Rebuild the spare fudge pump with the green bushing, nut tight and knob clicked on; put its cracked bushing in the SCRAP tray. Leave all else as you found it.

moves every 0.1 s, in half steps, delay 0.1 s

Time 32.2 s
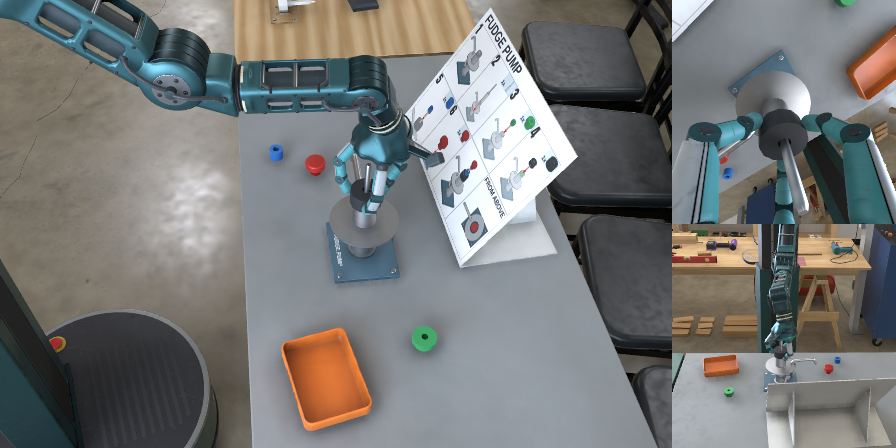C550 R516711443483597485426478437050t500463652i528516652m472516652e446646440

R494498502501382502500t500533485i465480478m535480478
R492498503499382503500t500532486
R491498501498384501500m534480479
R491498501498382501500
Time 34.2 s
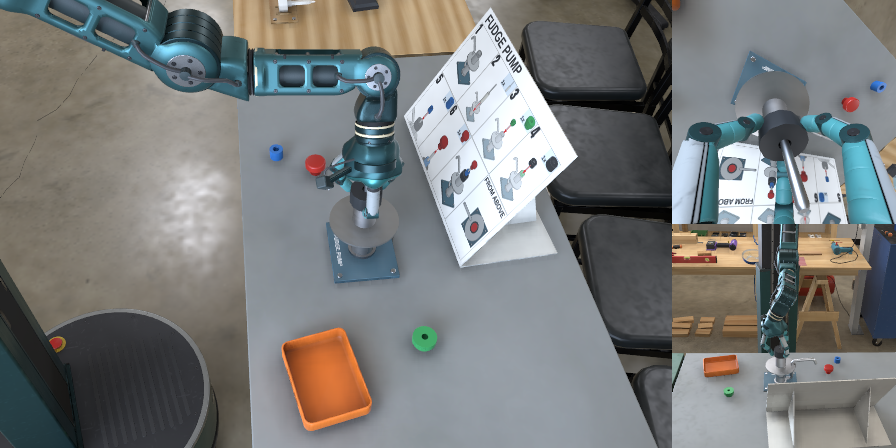C550 R516711444492597522471477593049t500464652i527515651m472516651e449643444

R499496498501382497500i467478478m535478478
R499496498501386497500i467478478m535478478
R499496498501404497500i467478478m535478478
R500496500502426499500i467478478m535478478
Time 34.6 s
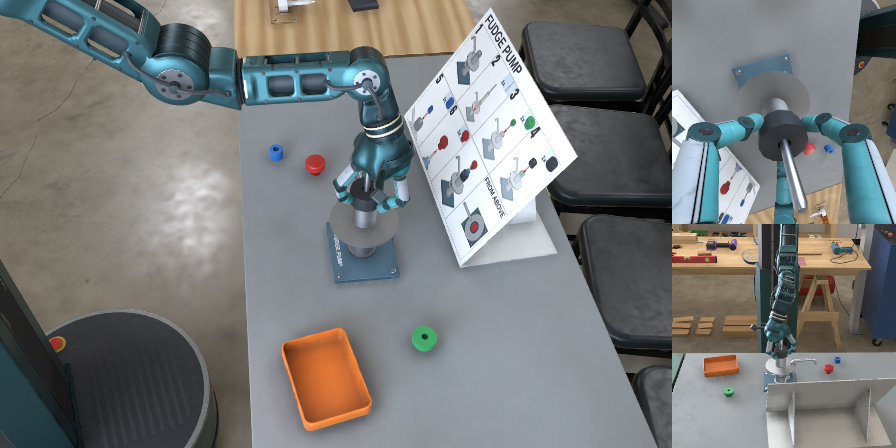C550 R516711444480597509412478543049t500464652i527515651m472516651e446647443

R499496498500456500500i467478478m535478478
Ri467478478m534478478
Ri467478478m535478478
Ri467478478m534478478
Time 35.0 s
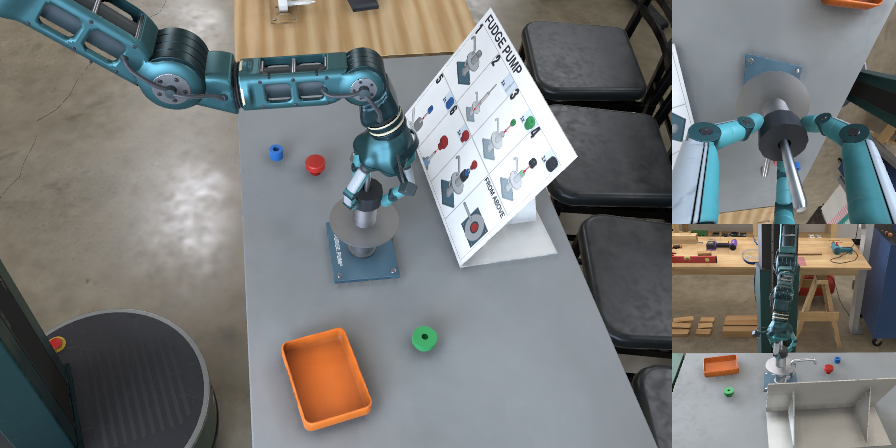C550 R516711443478598504404478518049t500464652i527515651m472516651e445647442

Rt500525490i474482485m527482485
Rt500509498i490493497m510493497
Rt500499500i501500500m500500501
Rt500499500m499501500
R501498497500504500500t500499500i501501500
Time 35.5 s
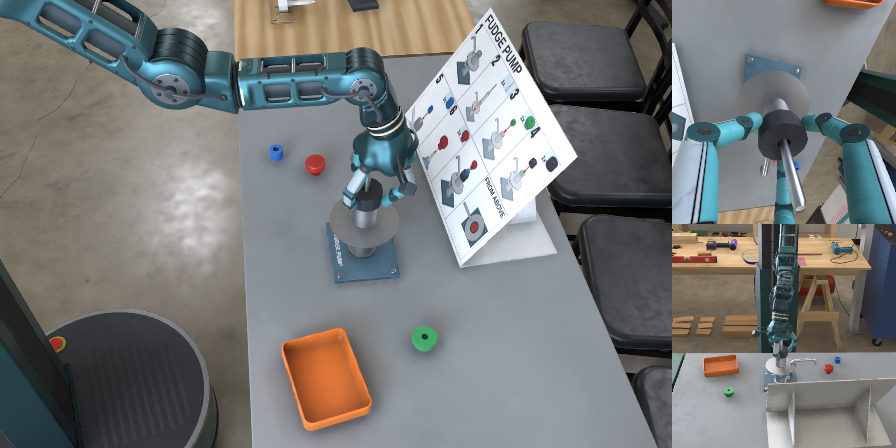C550 R516711443478597504404478518053t500462652i528516652m471517652e445647442

R502500499500518500500t500499499i502501499m499501499
R502500499500538500500t500497500i505503500m495503500
R499498498500572500500t500496500i506504500m494503500
R499498498500600500500t500498501i505503501
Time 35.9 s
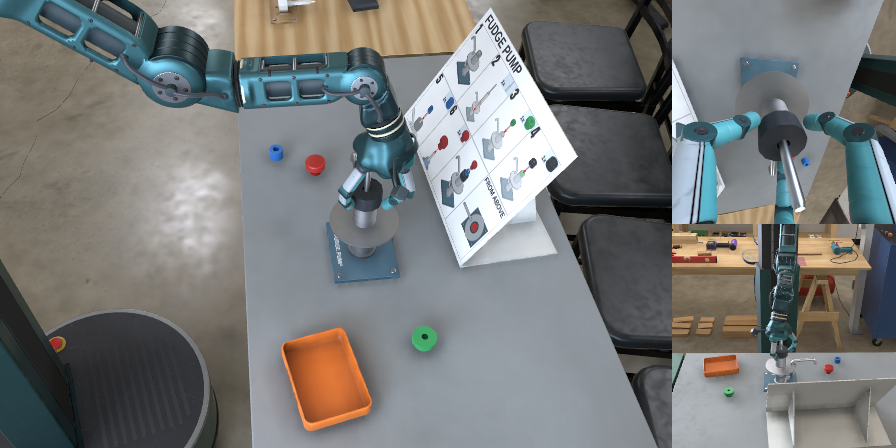C550 R516711443480597510413477544062t500458652i532519652m466519652e446646442

R499500498500614500500t500500501
R499500498500616500500t500501500m499500500
R499498498499616498500t500501500i501501500
R497500499500618500500
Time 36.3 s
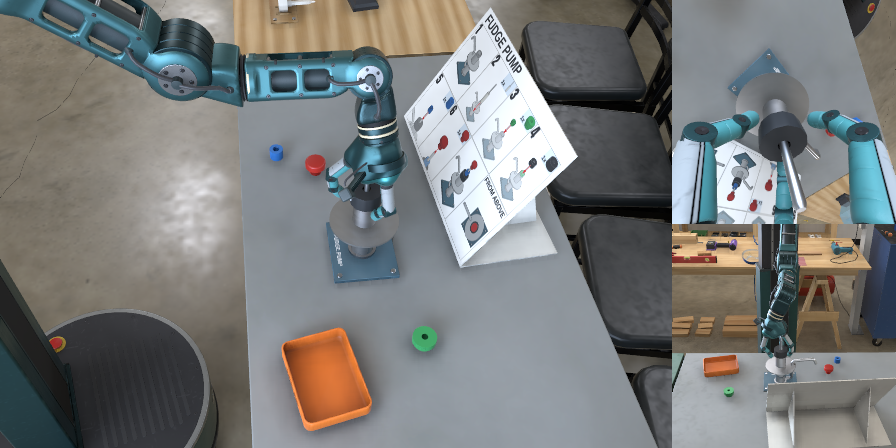C550 R516711443494597522473477594065t500459652i535520652m464521652e449643443

R498500501500616500500
R498498501500616500500
R497498502498616501500
R497500502501616502500
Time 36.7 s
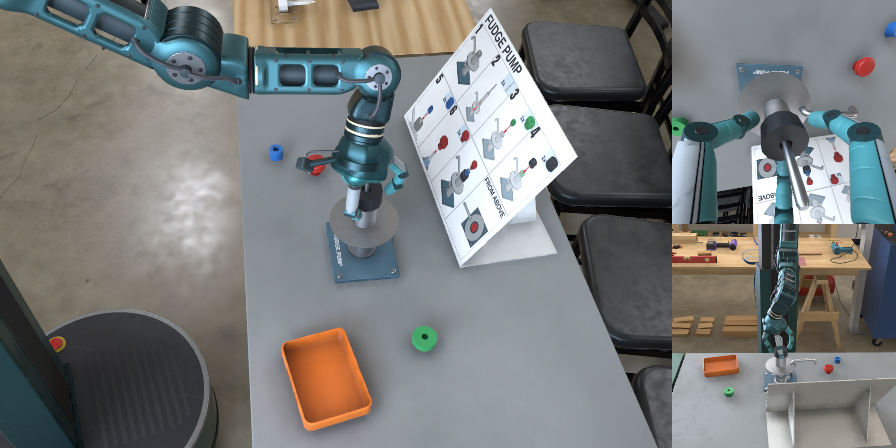C550 R515711443513597519552477582066t500459653i536521652m464521652e452638444

R498500501501616502500
R498498501501616502500
R498498501500616500500
R498500501500616500500
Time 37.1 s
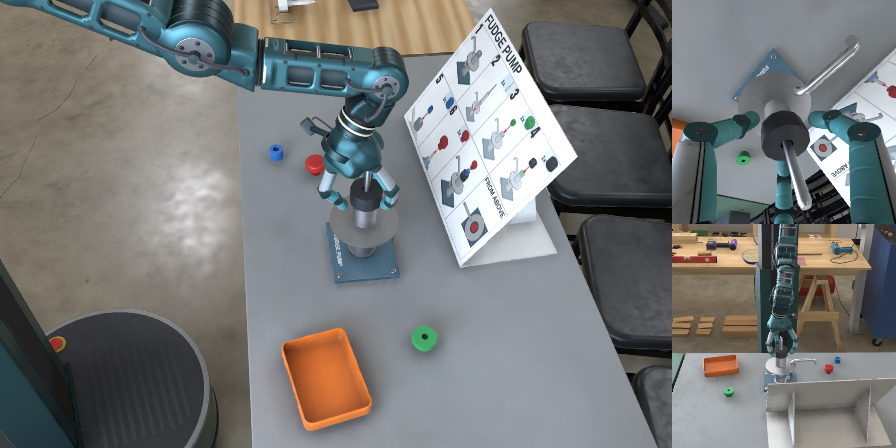C550 R516710443523597504596477516066t500459653i536521652m464521652e456633442

R499500503500616500500
R501498502501618502500
R501500502503618501500
R503500501502616499500
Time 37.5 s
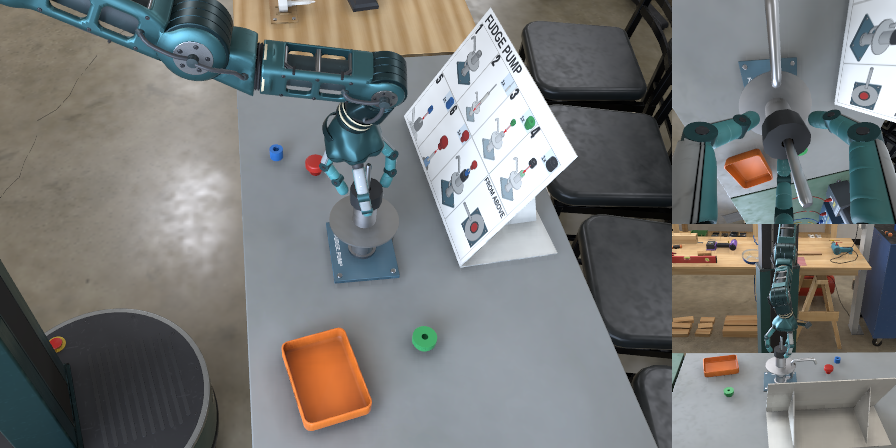C550 R515710444519597487582477448066t500459653i536521652m464521652e455633441

R503502501500616500500
R503500501500616500500
R503500501502616499500
R502500499502616499500
